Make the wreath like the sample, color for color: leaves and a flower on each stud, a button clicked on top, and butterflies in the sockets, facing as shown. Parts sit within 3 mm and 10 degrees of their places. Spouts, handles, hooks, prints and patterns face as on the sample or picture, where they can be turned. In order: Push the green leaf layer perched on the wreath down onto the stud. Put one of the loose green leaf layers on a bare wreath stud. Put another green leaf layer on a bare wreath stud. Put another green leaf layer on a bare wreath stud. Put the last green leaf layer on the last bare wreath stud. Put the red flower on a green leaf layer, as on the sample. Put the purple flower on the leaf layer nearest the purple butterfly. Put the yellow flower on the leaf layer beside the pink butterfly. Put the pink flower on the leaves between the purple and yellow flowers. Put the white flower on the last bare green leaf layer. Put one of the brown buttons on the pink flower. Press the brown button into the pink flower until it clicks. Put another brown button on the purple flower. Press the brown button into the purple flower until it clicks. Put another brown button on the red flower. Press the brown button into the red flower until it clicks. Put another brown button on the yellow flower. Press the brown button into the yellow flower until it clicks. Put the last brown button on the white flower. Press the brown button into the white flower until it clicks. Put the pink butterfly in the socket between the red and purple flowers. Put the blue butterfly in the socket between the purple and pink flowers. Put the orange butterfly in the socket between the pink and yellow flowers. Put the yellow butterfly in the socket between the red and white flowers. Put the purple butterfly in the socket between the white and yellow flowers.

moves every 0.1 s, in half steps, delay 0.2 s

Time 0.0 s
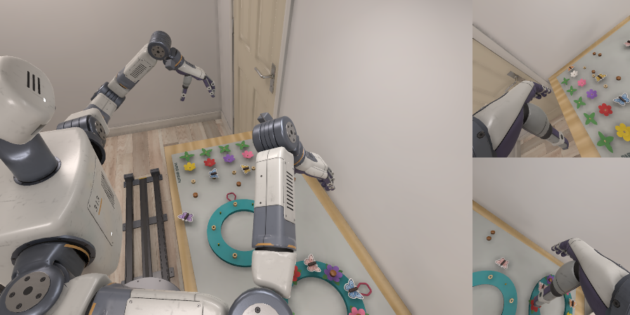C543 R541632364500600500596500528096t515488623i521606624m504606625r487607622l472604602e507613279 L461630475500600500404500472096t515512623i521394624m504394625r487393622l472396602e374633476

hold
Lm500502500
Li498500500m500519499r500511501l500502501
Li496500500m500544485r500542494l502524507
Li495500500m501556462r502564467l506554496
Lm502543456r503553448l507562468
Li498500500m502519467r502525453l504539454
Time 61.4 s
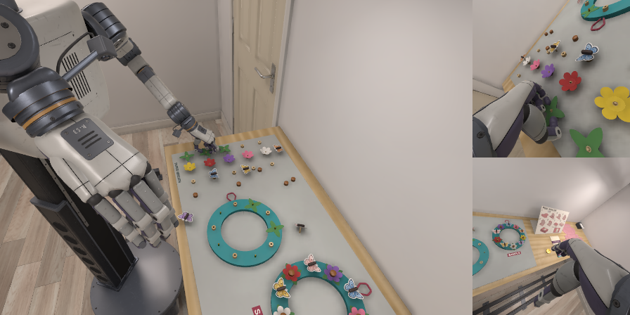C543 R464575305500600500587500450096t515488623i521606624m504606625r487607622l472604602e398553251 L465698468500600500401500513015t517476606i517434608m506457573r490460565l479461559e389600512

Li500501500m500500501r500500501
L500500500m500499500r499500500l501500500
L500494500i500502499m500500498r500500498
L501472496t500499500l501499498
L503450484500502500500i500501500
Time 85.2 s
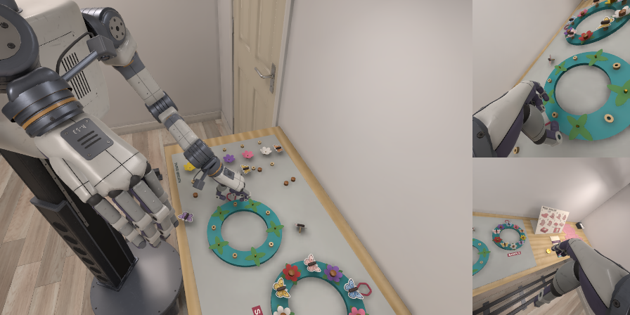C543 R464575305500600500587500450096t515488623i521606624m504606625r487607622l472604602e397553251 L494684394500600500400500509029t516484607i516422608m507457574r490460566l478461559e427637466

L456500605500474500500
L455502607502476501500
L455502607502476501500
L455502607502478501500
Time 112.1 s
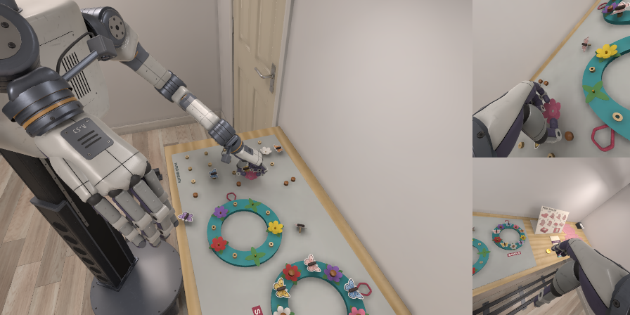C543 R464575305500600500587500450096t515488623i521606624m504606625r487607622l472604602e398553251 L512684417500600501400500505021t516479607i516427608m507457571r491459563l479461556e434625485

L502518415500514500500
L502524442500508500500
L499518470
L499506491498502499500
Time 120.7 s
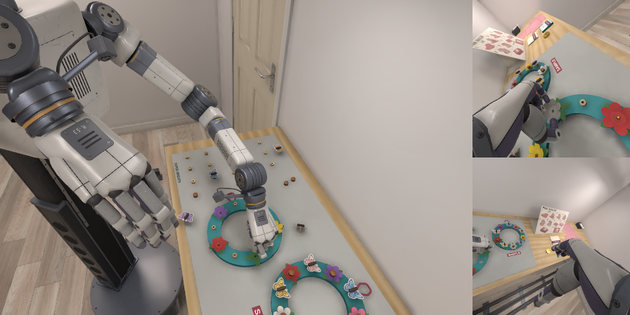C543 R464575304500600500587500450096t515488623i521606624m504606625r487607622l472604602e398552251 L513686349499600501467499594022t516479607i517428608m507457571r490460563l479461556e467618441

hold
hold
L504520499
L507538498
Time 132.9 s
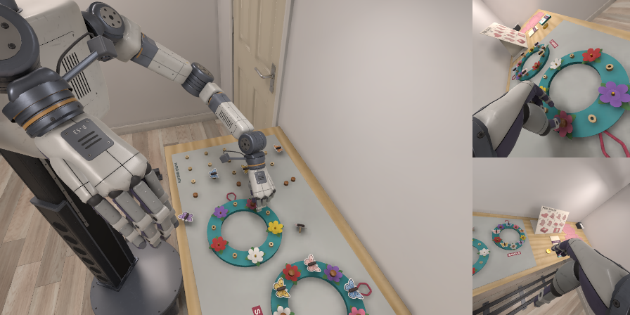C543 R464575304500600500587500450096t515488623i521606624m504606625r487607622l472604602e398553251 L516687390500600501470499595013t515473624i515433626m506456570r490460563l478460558e463613474

L497516501m500500502r500500502
Lm500500502
hold
Lt500502501
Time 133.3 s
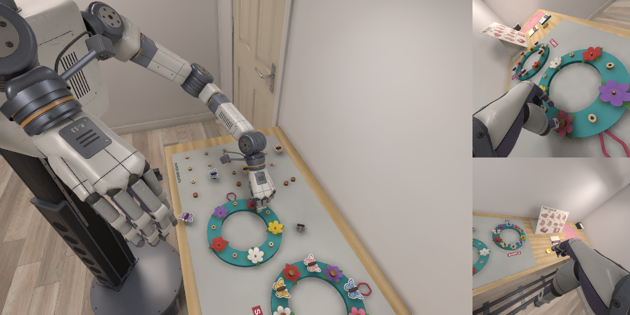C543 R463574305500600500587500450096t515488623i521606624m504606625r487607622l472604602e398552251 L516688390500600500470500595012t515472624i515433626m506457573r490460565l478461559e463613473

hold
hold
hold
L497494501t499504501i500498500
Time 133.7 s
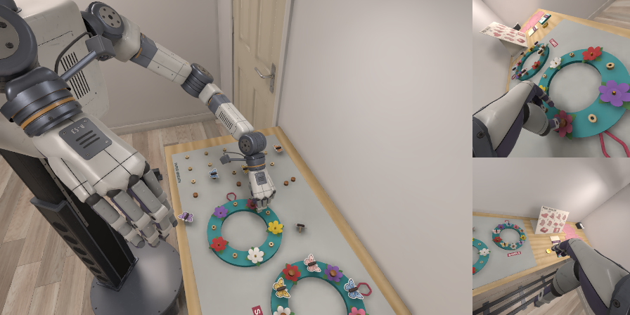C543 R463575305500600500587500450096t515488623i521606624m504606625r487607622l472604602e397553251 L516688390500600501469499595013t515473624i515433626m507457574r490460566l479461559e463613473

L496474507t499505501
L486464529t500504500
L475470559t501500500
L458484585498502499500t501499499
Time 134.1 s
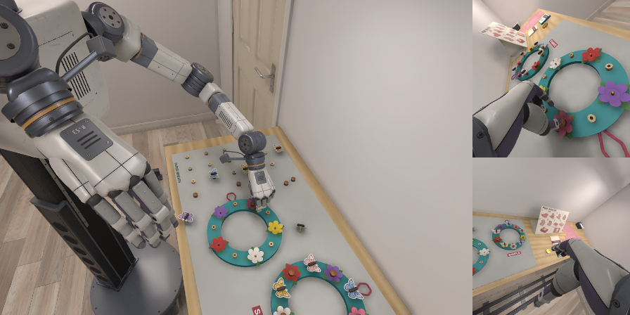C543 R464575305500600500587500450096t515488623i521606624m504606625r487607622l472604602e397553251 L516687390500600501470499595016t514476625i515432626m506457574r490460566l479461559e463613474

L453492600
L451502608500502500500
L452510602
L462518580499502502500
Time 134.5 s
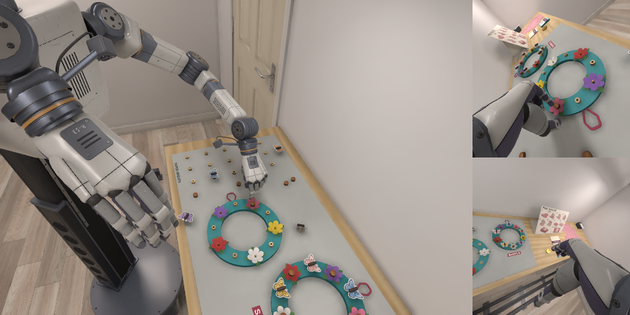C543 R463575305500600500587500450096t515488623i521606624m504606625r487607622l472604602e397553251 L509682405501600500470500595017t515476624i515431626m506457574r490460566l479461559e456607489

L474524555499502502500
L489518528
L497510510
hold
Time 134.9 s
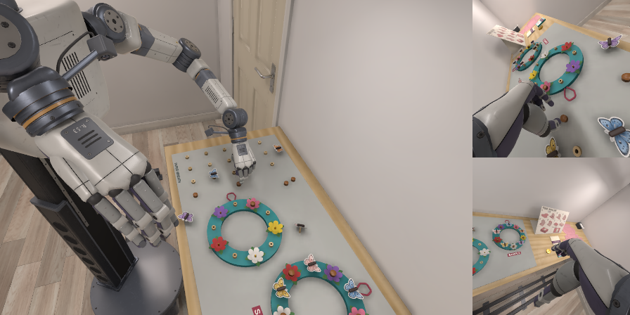C543 R464575305500600500587500450096t515488623i521606624m504606625r487607622l472604602e397553251 L501685421500600500471500596017t515476624i515431626m506457574r490460566l479461559e449601500

hold
L500500500
L500512500e506502496
L501536496
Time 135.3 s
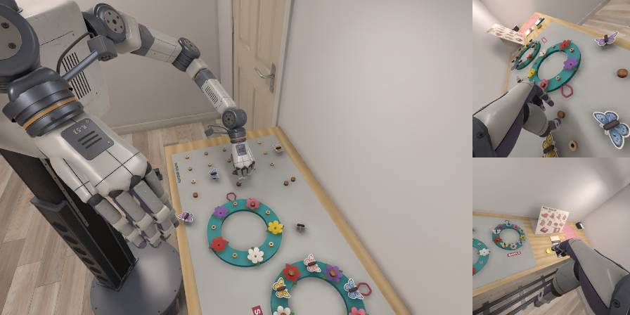C543 R464575305500600500587500450096t515488623i521606624m504606625r487607622l472604602e397553251 L501686423500600500471500596017t515476624i515431626m506457574r490460566l479461559e448601501

L504548495
L501540498500502500500
L500524500
L500510500501500498500
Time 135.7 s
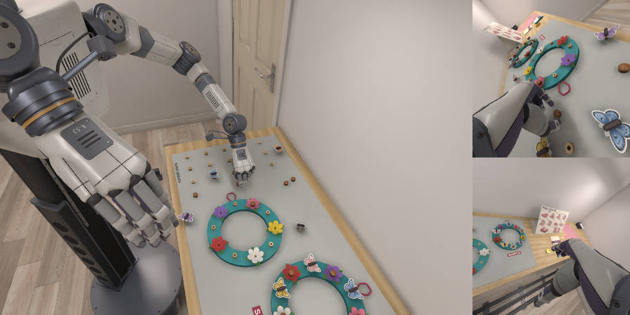C543 R464575305500600500587500450096t515488623i521606624m504606625r487607622l472604602e398553251 L501693422500600500472500596017t515476624i515431626m506457574r490460566l479461559e449603498

hold
hold
hold
L500500500t500496500i500506499
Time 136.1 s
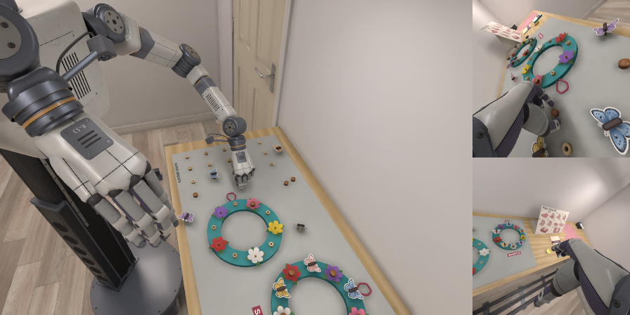C543 R464575305500600500587500450096t515488623i521606624m504606625r487607622l472604602e398553251 L501695422500600500472500596017t515476624i515431626m506457574r490460566l479461559e449605497

hold
Lt500496500i500506500
Lt500496500i500504500
Li500504500
Lt500496500i501505500
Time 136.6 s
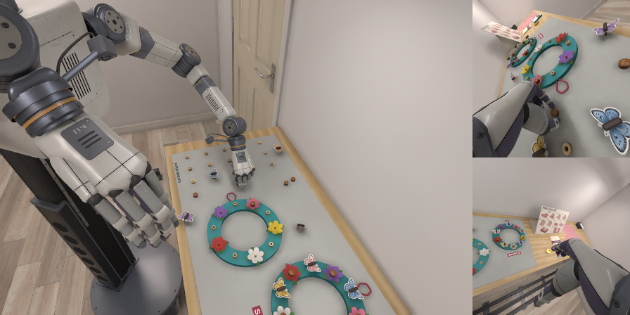C543 R464575305500600500587500450096t515488623i521606624m504606625r487607622l472604602e398553251 L501695422500600500472500596010t515472624i515437625m506457574r490460566l479461559e449605497

Lt500496500i501505500
Lt500497499i501503499
Lt500493498i501507497m500500498r500500498l500500499
Lt500489497i501510496m500500497r500500497l501500497
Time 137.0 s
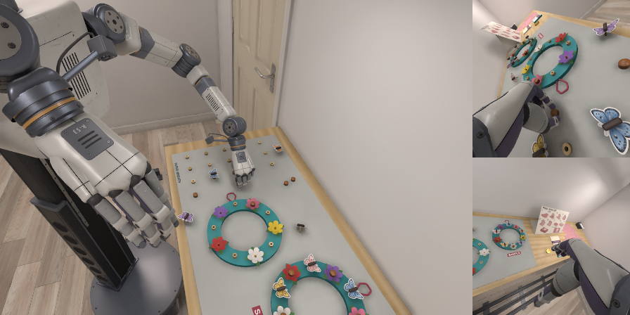C543 R464575305500600500587500450096t515488623i521606624m504606625r487607622l472604602e398553251 L501695422500600500472500596006t515470625i516440626m506457574r490460566l479461559e449605497

L500496500t501489497
L500478500t501488497i501510497m500500497r500500497
L501458498m500500497r500500497l500500498
L494442486t502489497m500500497l500500498
